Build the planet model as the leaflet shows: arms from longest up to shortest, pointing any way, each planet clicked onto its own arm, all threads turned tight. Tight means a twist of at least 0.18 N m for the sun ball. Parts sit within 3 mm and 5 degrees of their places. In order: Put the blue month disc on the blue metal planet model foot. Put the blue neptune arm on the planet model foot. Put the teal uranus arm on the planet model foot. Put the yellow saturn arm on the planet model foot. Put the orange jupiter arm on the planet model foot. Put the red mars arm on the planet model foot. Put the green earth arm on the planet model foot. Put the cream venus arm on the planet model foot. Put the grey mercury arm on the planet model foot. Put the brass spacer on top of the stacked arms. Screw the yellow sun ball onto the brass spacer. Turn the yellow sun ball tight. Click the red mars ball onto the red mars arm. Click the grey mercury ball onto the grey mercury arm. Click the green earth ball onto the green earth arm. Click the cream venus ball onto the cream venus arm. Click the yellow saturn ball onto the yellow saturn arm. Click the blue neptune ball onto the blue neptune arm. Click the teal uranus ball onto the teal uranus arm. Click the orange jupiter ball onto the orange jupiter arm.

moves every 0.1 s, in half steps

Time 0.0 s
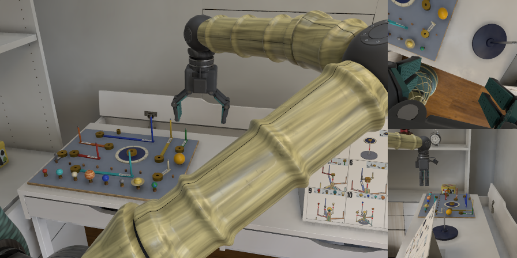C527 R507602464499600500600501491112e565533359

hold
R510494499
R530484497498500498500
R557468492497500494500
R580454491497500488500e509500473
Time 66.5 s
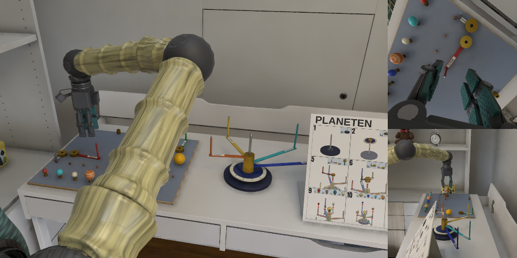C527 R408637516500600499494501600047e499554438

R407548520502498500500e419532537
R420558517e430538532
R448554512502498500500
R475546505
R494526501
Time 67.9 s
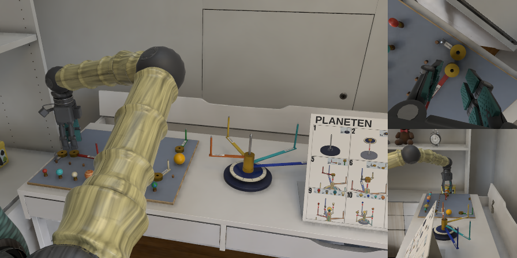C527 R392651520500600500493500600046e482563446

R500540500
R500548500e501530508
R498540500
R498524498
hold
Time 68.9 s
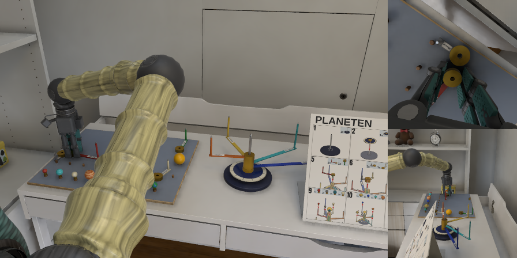C527 R392661519500600500493500600031e482568447

hold
hold
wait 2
R500484500
R506466499
R531448493500502500500
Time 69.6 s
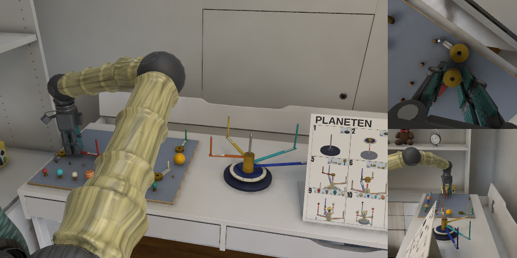C527 R393658520500600500493500600031e482566447

R558440486500506500500e557464476
R583442481500512502500e580466469
R595452481498516500500e583466463
R601460479498518500500e583468459
R603464480498520500500e581472457
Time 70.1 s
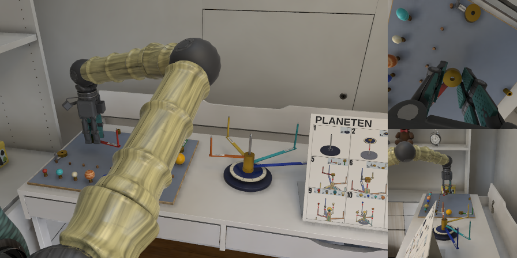C527 R417643515500600501506499600031e502556438

R605466478498520500500e582476455
R605470478498520498500e578478453
R605470480500520498500e576482450
R605472480500518500500e576486448
R607472478498518500500e573486446
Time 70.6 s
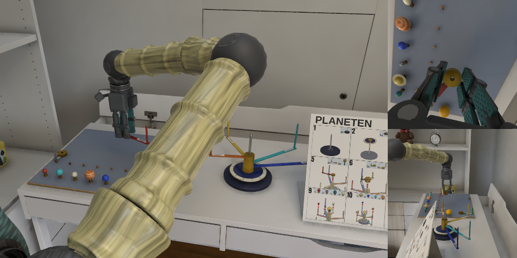C527 R446635509499600501524499597031e524551425

R607472478498520500500e569488445
R603472480500520498500e567492443
R603472480500520498500e563494443
R605472478498520500500e559496442
R605472480498518500500e557498440
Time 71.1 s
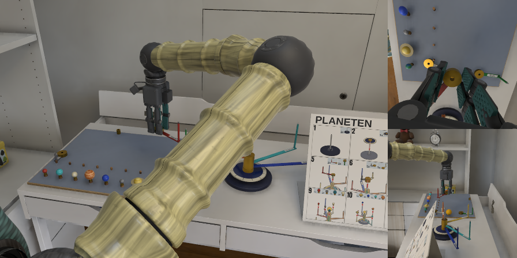C527 R472628504500600500540500591031e543549409

R605472480500518498500e555500442
R605472480500520498500e551502443
R603470480500520500500e547502443
R603472478498518500500e545504443
R605474480500518498500e543506444
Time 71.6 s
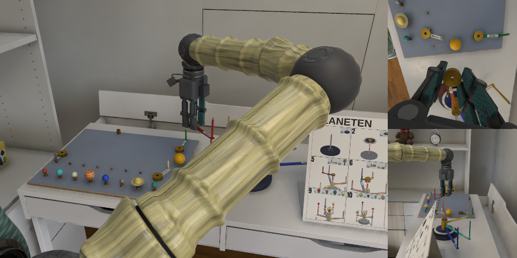C527 R504620498499600500557500582031e558550392

R605474480500520498500e541510444
R603476478498520500500e536512448
R605480478498518500500e534512452
R605486480500516498500e532514453
R599494481500512498500e529518459
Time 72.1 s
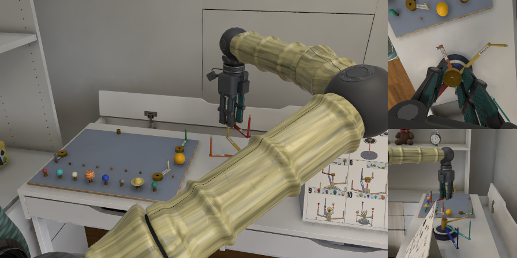C527 R531615493499600500570500572031e568553378

R574506486500506498500
R545514491
R519512496
hold
hold
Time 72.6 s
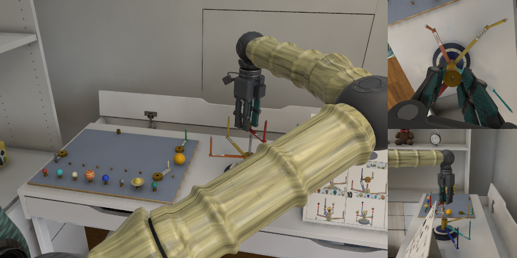C527 R543618491500600500571500570031e572556374

hold
hold
hold
R496498500
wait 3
R509500491502500496500
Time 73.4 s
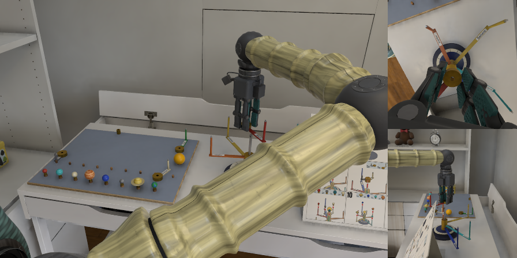C527 R542618491500600500571500570031e571556374

R516502484507500495500
R516510482507500495500
R512516487507500495500
R505520494
R500518498500500498500
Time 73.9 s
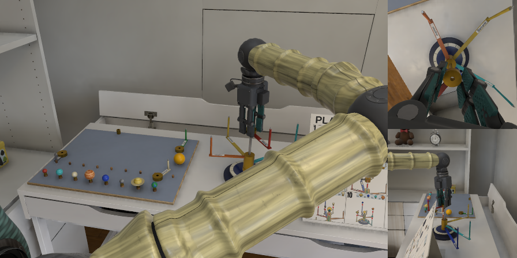C527 R546621487505600506571493570031e575558368

R498516498
R496512498
R496510498
R496510500e504512502
R498510500493500505500
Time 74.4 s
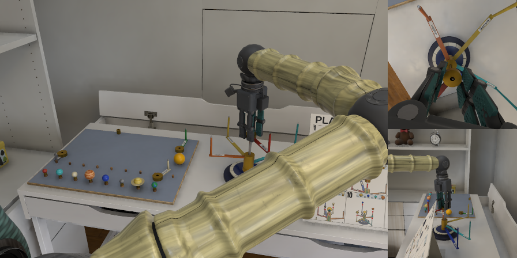C527 R546625487506600505571492570031e575560369

R500512502489500511500
R500508502493500509500
hold
R498496500
hold
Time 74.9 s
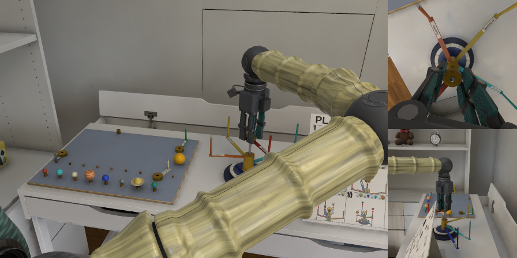C527 R546627487500600500571500570031e575561371

R498500500
R498512500
R498528500
R498546500
R498556500
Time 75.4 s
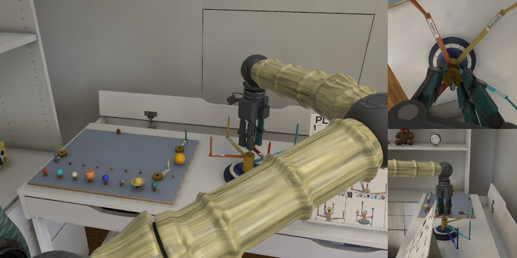C527 R546635487500600500571500570031e575562371

R498548500
R498532500500500500516
R498514500
hold
hold
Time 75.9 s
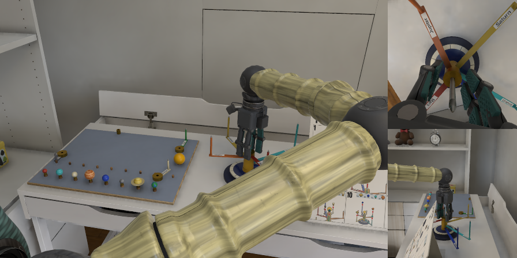C527 R546641488500600500571500570047e575564372

hold
hold
R500480500e500500498
R498458500500502500500e498492496
R494428501500510500500e494480497
R487406507500520500500e488466503
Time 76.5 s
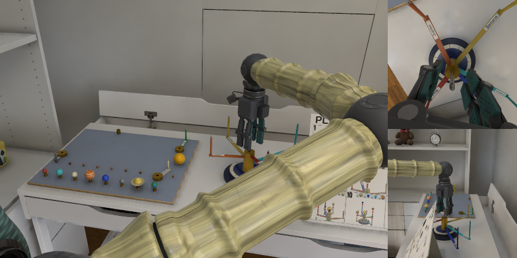C527 R546630488499600501575500566047e575562371

R474398515500528498500e479456512
R459404525498534498500e467450528
R437434541498536500500e456452547
R419470555500536500500e451460563
R415506559500538500500e450472571
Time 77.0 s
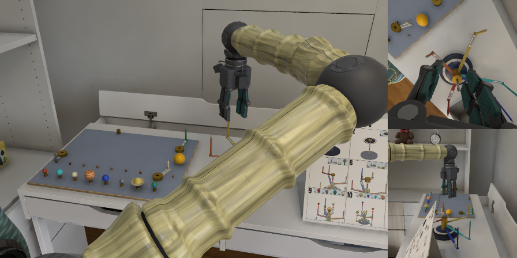C527 R530612498500600500592500538047e565550381

R415532559500538500500e450484571
R417550555500536500500e452496569
R419560553502536500500e452502569
R423564554502536500500e450504567
R424566552502536500500e448508567
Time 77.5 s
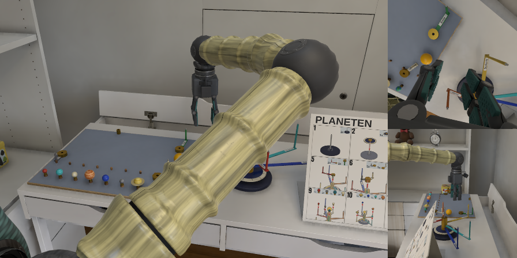C527 R508627513500600500600500504047e551548400

R426568550502536500500e448512567
R428568548502536500500e446516566
R430572546502534500500e446522564
R437574543502530500500e449526559
R456566531502518500500e465526542
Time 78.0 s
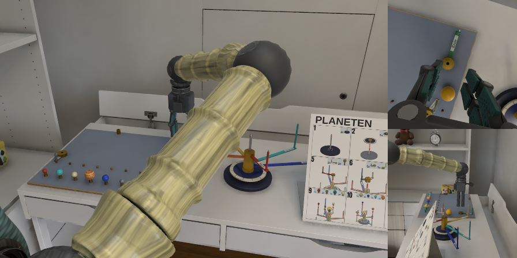C527 R490646526500600500597499474047e535553418

R476550515e483522524
R491526505
hold
hold
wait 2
R500500500
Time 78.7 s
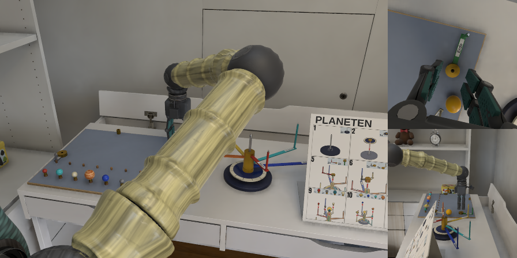C527 R488651527500600500596500473047e533556421

R502500500
hold
hold
hold
R498520500
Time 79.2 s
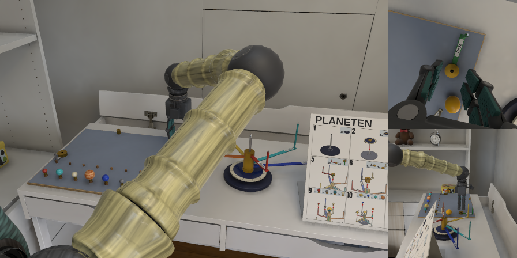C527 R488651527500600501596500473047e533556421

R498542500
R500548500
R500538500
R498522498e504516504
hold
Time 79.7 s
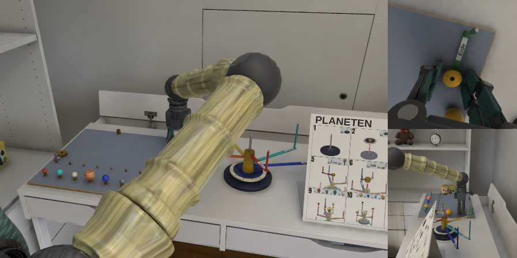C527 R488661527500600500596500473047e533560423

hold
R500498500500502500460
R500498500500502500460
R500498500500500500460
R500500500500500500469
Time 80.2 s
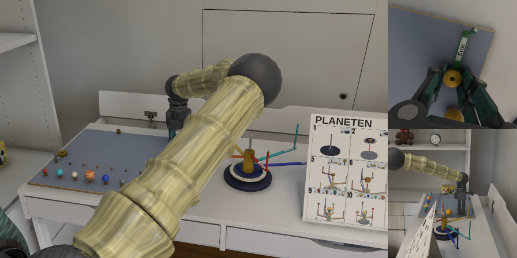C527 R488661527500600500596500473030e533561423

hold
R498498500
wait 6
R498498500
hold
hold
hold
R500484498
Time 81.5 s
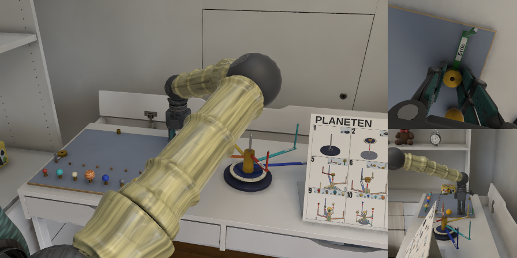C527 R488661527500600500596500472030e533561424

R502466498500498500500
R509442491500492500500
R520430484500484500500e522474470
R535430476500476500500e534480464
R546438467498468500500e541484456
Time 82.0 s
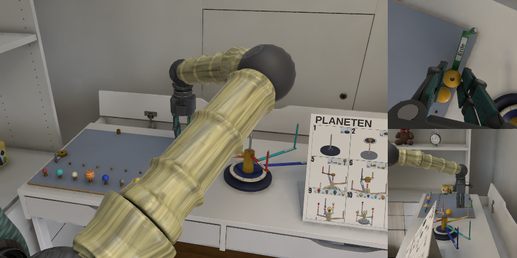C527 R494645523500600501599500487030e538555417

R552444464498464500500e546486451
R555450460498464500500
R559454458500464500500
R561460457498464500500
R561462457498464500500e546502447
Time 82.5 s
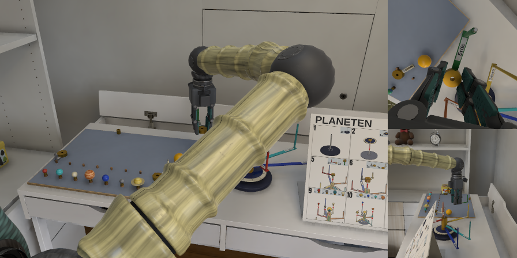C527 R510632512500600500598500521030e551551403

R561464457498464500500e547506445
R563466457500464500500e545506445
R564468455500464500500e543508444
R564468455498464500500e541508444
R566470455498464500500e538512446
